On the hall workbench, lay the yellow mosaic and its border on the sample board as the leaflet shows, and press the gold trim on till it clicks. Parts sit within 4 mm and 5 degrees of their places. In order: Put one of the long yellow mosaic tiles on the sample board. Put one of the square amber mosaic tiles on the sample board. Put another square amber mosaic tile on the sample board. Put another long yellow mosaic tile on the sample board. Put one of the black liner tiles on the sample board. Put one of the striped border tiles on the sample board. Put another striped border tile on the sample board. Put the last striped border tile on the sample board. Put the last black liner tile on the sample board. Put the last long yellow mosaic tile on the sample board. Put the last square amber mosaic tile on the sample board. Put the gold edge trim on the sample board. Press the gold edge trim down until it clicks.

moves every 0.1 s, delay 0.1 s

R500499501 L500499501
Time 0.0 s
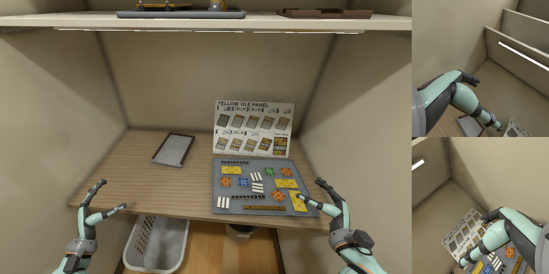C538 R573601325446499584584509554081t513490603i518589604m503590605e583625207 L436607325565483574576525440081t513510603i518411604m503411605e422622207 E504537

E492500
L500499500 E472501
R500499500 E443503
E412504
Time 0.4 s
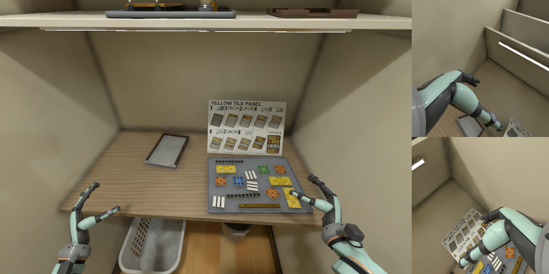C538 R569601328442499582581509557081t513490603i518589604m503590605e584625211 L433607323562483577578525443081t513510603i518411604m503411605e423622204 E502537

E384506
E362507
E350507
E347507
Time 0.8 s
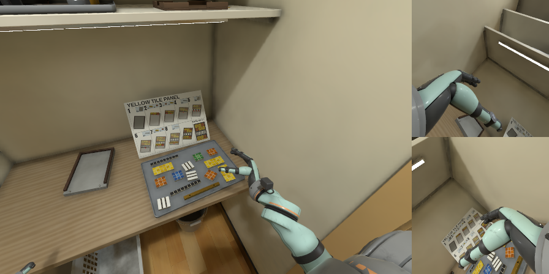C540 R510601349408499540540509591081t513490603i518589604m503590605e584625257 L396607274513483598596525491081t513510603i518411604m503411605e449622168 E470539

E353507
E369506
E392505
E423504
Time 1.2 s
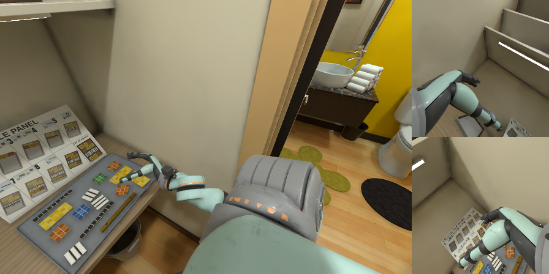C541 R440600332402499478478509597081t513490603i518589604m503590605e554625301 L392606204453483586583525550081t513510603i518411604m503411605e498622150 E434540

E456502
hold
hold
hold
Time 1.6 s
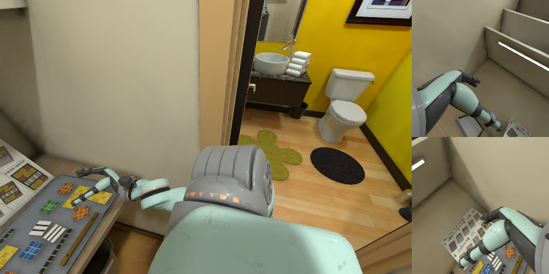C542 R421600317409499459459509591081t513490603i518589604m503590605e539624311 L401606182436483575571525566081t513510603i518411604m503411605e515621151 E422541

hold
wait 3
B501501505
B502502514
B502503522
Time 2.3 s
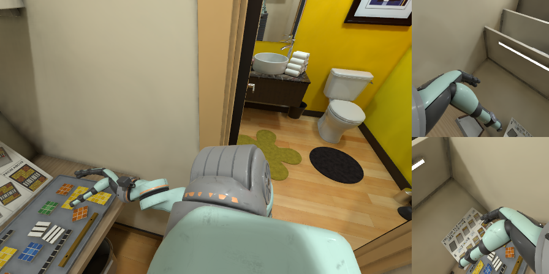C542 R421600317409499458458509590081t513490603i518589604m503590605e538624311 L401606182436483575570525566081t513510603i518411604m503411605e516621151 E422541

B503504531
B505506539
B506507546
B506508554
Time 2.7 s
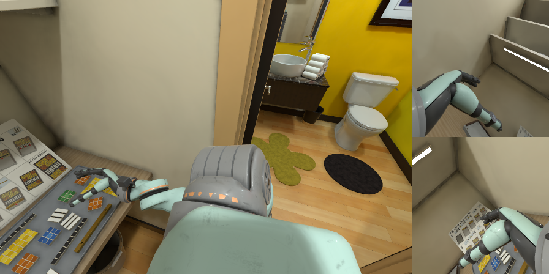C542 R421600317409499458458509590081t513490603i518589604m503590605e538624310 L401606182436483575570525566081t513510603i518411604m503411605e515621151 E422541

B507509560
B508509565
B508510570
B508511574
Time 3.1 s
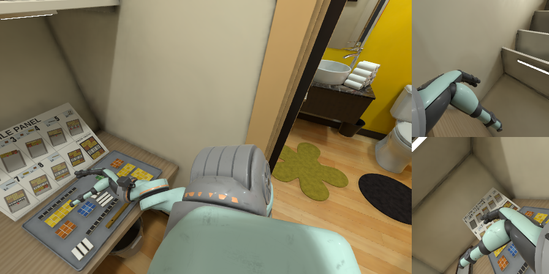C542 R421600317409499458458509590081t513490603i518589604m503590605e539624311 L401606182436483575570525566081t513510603i518411604m503411605e516621151 E422541

B509512577
B509512579
B509512579
B509512579
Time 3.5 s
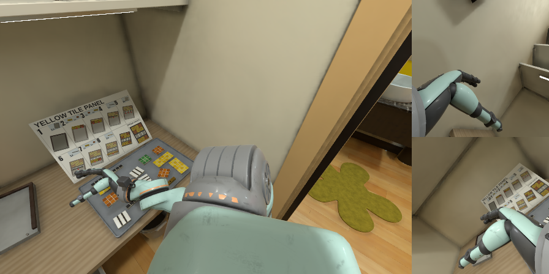C542 R421600317409499458458509590081t513490603i518589604m503590605e539624310 L401606182436483575571525566081t513510603i518411604m503411605e516621151 E422541

B509511578
B509511576
B508511572
B508510569
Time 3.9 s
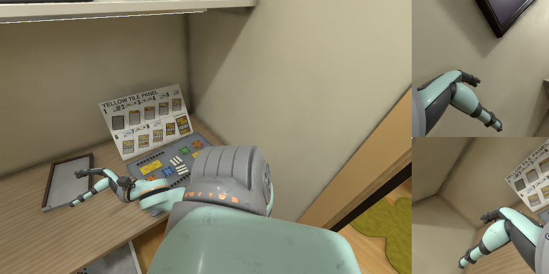C542 R421600317409499458458509591081t513490603i518589604m503590605e539624311 L401606182436483575571525566081t513510603i518411604m503411605e516621151 E422541

B507509564
B507509558
B506508551
B505506543
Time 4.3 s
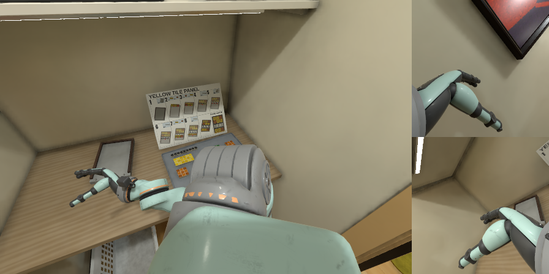C542 R421600317409499458458509591081t513490603i518589604m503590605e539624311 L401606182436483575571525566081t513510603i518411604m503411605e516621151 E422541

B504505536
B504504528
B503503519
B501501510
